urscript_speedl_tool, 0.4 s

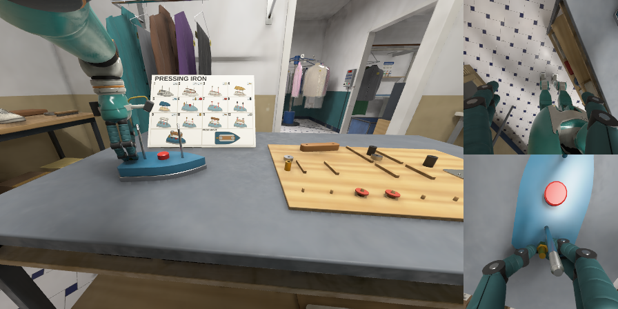R -269 157 382, 3 100 3, 34 2 -94, 13, tips 0 -15 146, 12 15 147, -12 14 147. L -277 -95 -71, 0 100 0, 62 0 78, 126, tips 0 75 145, 12 -74 147, -12 -74 147. Base. Head -52 23. Camera 212, 0 39 92, 100 0 0

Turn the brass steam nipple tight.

speedl(in_tool([0.000, 0.002, 0.002, 0.01, -0.01, -0.03]), a=5) # right
rq_move(255) # right
set_thumb([0.000, 0.011, -0.008]) # right
set_index([0.000, -0.008, -0.006]) # right
set_middle([0.000, -0.007, -0.005]) # right
speedl(in_tool([0.000, 0.000, 0.000, 0.00, 0.00, 0.00]), a=5) # left
rq_move(0) # left
set_thumb([0.000, 0.000, 0.000]) # left
set_index([0.000, 0.000, 0.000]) # left
set_middle([0.000, 0.000, 0.000]) # left
set_base([0.000, 0.000, 0.000])
set_head([0.00, 0.00])
